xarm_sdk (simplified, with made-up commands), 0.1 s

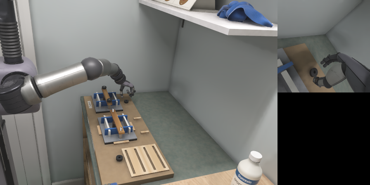R 574 169 75, 0 0 -100, 98 18 0, 40, tips 12 13 104, 20 65 105, 5 66 105, -8 34 55. Base. Camera 236 -925 679, 31 84 -45, 95 -31 9
arm.set_servo_cartesian([573.7, 168.8, 74.8, -179.8, 0.0, 100.1])
arm.set_gripper_position(423)
arm.move_thumb(12.4, 12.9, 104.0)
arm.move_index(20.1, 65.4, 105.0)
arm.move_middle(5.3, 65.8, 105.4)
arm.move_ring(-8.1, 33.7, 55.1)
base.move(0.0, 0.0, 0.0)

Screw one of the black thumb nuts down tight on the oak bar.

arm.set_servo_cartesian([574.5, 168.0, 68.8, -179.8, 0.0, 100.2])
arm.set_gripper_position(422)
arm.move_thumb(12.6, 13.4, 104.1)
arm.move_middle(5.5, 65.7, 105.5)
arm.move_ring(-8.1, 33.7, 55.2)
base.move(-0.2, 0.1, 0.0)
